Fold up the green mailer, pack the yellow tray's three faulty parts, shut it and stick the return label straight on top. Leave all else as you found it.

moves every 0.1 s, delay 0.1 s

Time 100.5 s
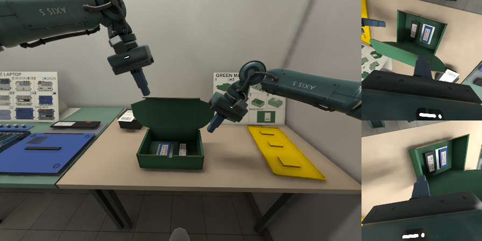C533 R525572340457590500410457502000e605532291 L466540348527596501404527501000e407506289

R526487523 L452514514499500492500
R520487523 L454515515500500492500
R511488523 L464521517500500494500
R505489523 L475528518500500496500
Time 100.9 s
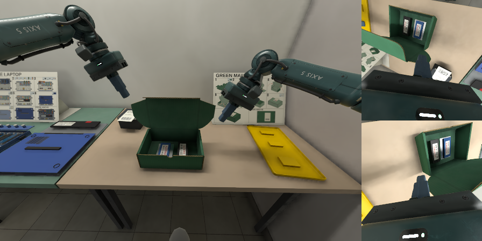C533 R537566350457590500410457502000e605531291 L446545353539592499408539502000e397514287

R501490523 L490534519500500498500
R499490521e482492511 L500534518
R499494513 L504523512
R500498505
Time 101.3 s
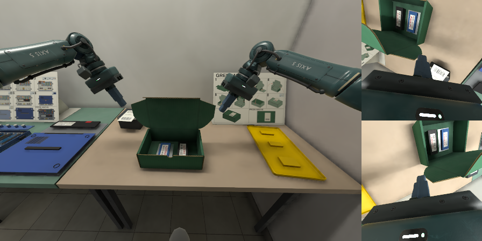C533 R538561359458591500409458502000e598529296 L440558361542591499409542502000e396522291

hold
hold
hold
hold
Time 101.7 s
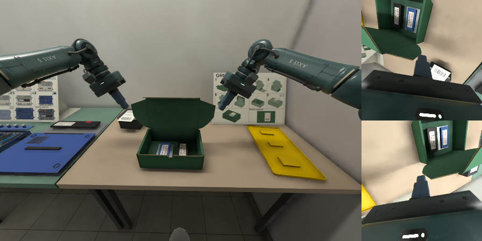C533 R538561361458591500409458502000e597528297 L441560362542591499409542502000e397523292

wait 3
R496500501 L503499502500501500500
R493500503500502500500 L506499505500502500500
R491500503 L508500504
R492501500 L507501500
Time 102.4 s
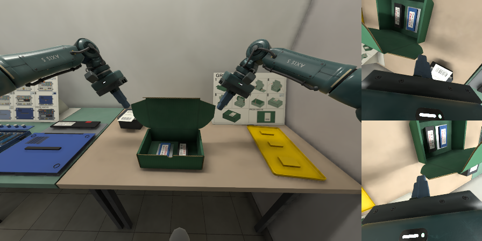C533 R536561361458591501409458503000e596528297 L442560363542591498409542503000e398522293

R495501493 L504501493
R497501487 L502501487e489496490
R497503483 L502502483
R497504481 L501504481
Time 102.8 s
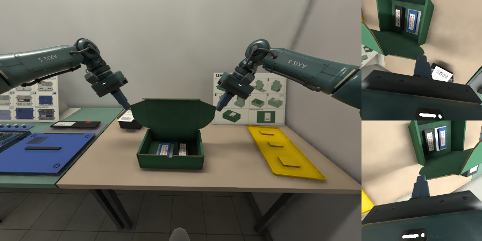C533 R535561358458591502409458504000e597528296 L443560360542591499409542503000e397522291

R496505480 L502505480
R494506480 L504506480
R490506480 L508506479
R485505480 L513505479
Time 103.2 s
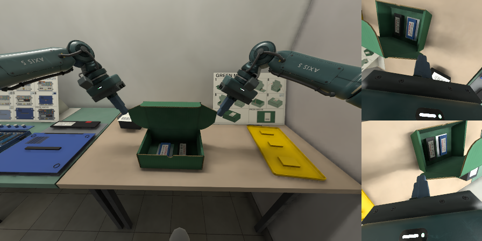C533 R533562350458591502409458504000e602529293 L444562352542591499409542503000e390522286

R480504483e500496499 L518503481
R476503486 L522503485
R473502490 L526502489
R471501495 L528502493e508494505
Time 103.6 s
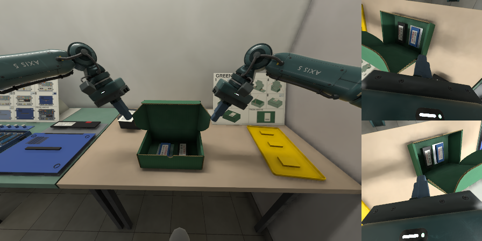C533 R525563343458591501409458503000e603528292 L451563345542591499409542503000e387522283

R472500500 L528500498e512493508
R475500504 L526499501e514494510
R483500505 L517499503
R494500503
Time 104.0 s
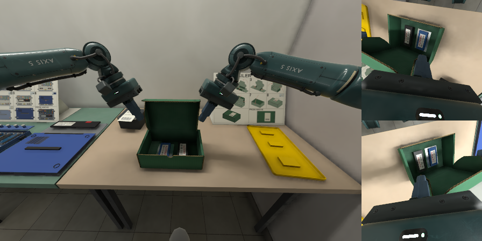C533 R514563343458591501409458503000e597526296 L462562344542591498409542503000e392519286

R512498501 L488499502
R529497502 L472497505
R540496509 L461496512
R541495516500501500500 L460495519500499500500
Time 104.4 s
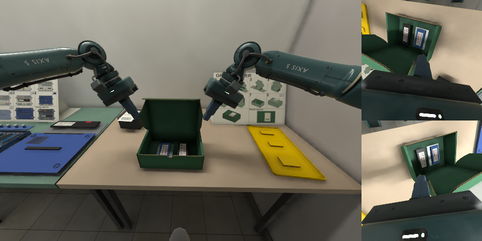C533 R521562344458591501409458503000e599527295 L455561345542591499409542503000e391520285

R528494522500506500500e504498496 L474494526500494500500e505499504
R511494524500510500500e494494502 L491493530500490500500e513495510
R493496524500508500500 L509495526500492500500e520495516
R484499521 L518499520e521497516
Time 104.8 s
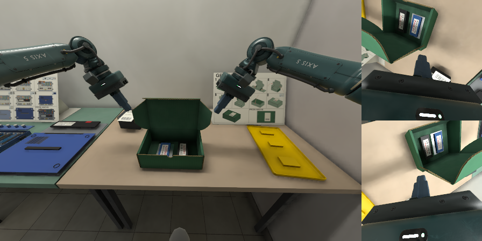C533 R531559353458590505410457512000e601527293 L447559356542591502410543495000e392520287

R486501512 L515501511
L506500504
hold
hold
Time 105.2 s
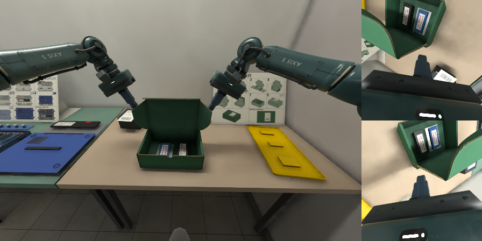C533 R526559358458591506410458513000e595526297 L451559360542591503410542494000e398520291

R494500501 L507500500
R487500501 L513500499
R484500498 L516500497
R485500496 L514501495
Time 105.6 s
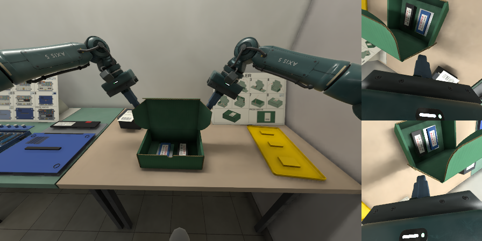C533 R523559358458591506410458513000e594526298 L455559360542591503410542494000e399519292

R487500493 L513501492
R489501491 L510502490
R493505482 L505505482
R496509473500500500500 L501509473
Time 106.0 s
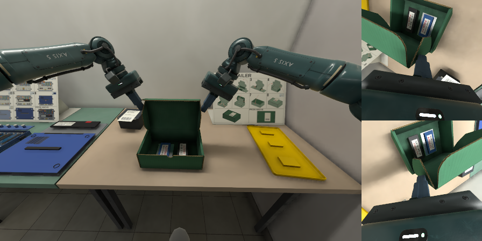C533 R518560354458591506410458513000e592525298 L459559356542591503410542494000e399519291

R498513469 L500514469e478501482
R499517470 L499518470
R499522473e515504490 L499522473
R499525476 L499525475
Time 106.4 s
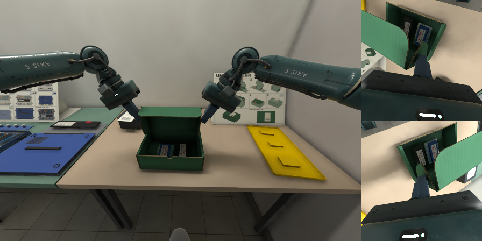C533 R517566342458591506410458513000e599527294 L459565344542591503410543494000e390519285

R499527479 L499527478
R499529483 L499529483
R499532487 L499532487
R500531490 L499531490
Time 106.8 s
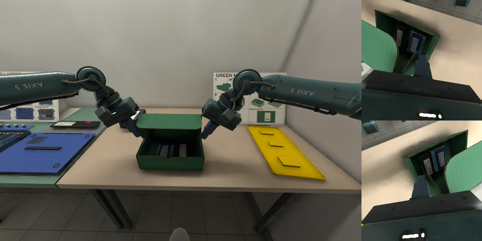C533 R517577334458591506410457513000e604530292 L459577336543590503410543494000e384524280

R501519495 L499519495e498503499
R503505499 L497504500e500497499
R512487504 L489486505
R520474508 L480475506
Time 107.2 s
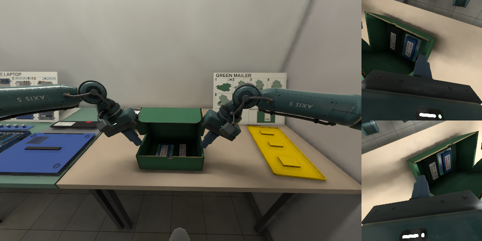C533 R518583332458590506410457512000e606534291 L458583334543590503410543494000e382526279

R517471517500497499500 L480479493500503500500
R509475525500494500500 L485490478500506501500
R504478530500493500500 L488496470500507501500
R504480529500493500500e483492512 L490497471500506500500
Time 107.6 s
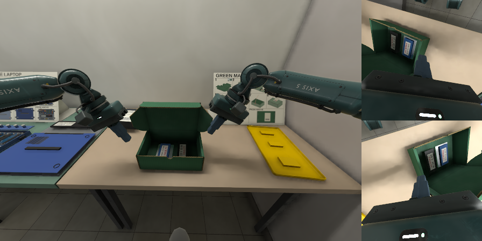C533 R524572340458590503410457508000e606531290 L451576329542591501409542499000e378526274

R502487518 L493498482500504500500
R500495507 L497499494
L500500499
hold
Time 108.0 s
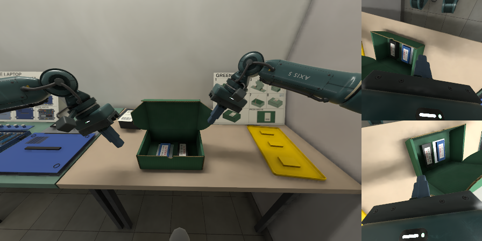C533 R525568346458591501410458503000e601529294 L448575323542591499409542503000e374528268

hold
R510496494500499500500 L495489519
R519491489 L491478537500499500500e515487518
R518487497500502500500 L491473545500498500500
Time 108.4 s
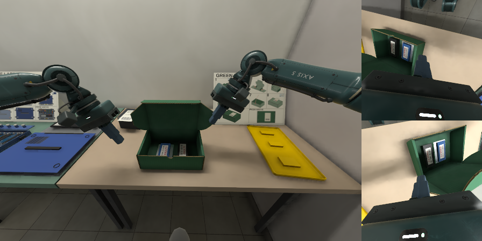C533 R528566345458591501409458503000e603529293 L447572328542591499409542503000e376527270

R508486510500505500500 L493474545500497500500
R499487520500506500500 L499476546500494500500
R493489524500506500500 L507479545500491500500
R486493524 L519486539500493500500e531489526
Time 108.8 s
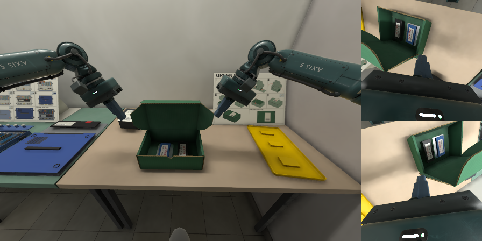C533 R530561349458591504410457509000e603527291 L445561347542591501409542497000e385522280

R482497522 L525495531501496500500e530492524
R487500513 L519500519e519496514
R495500505500501500500
hold
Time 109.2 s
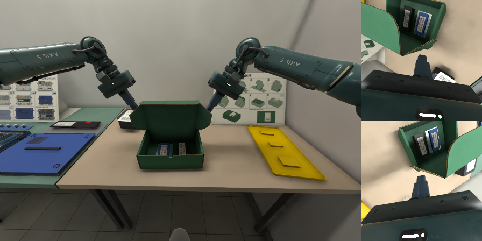C533 R525560357458591505410458511000e595526297 L453559358542591504410542492000e396519289

hold
R495501503500499500500 L502500498500497500500
R489501505 L505501495500495500500
R486501503500499500500 L508501495
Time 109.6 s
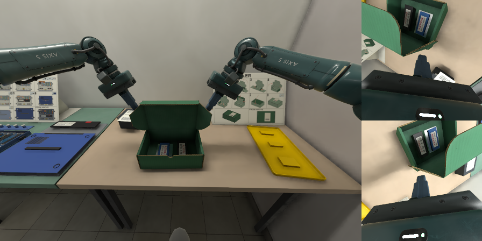C533 R523560358458591505410458511000e594526298 L453559357542591505410542490000e396519289

R487501500 L510500497
R488501497 L512500498
R488501495 L512500496
R491501493 L509501494
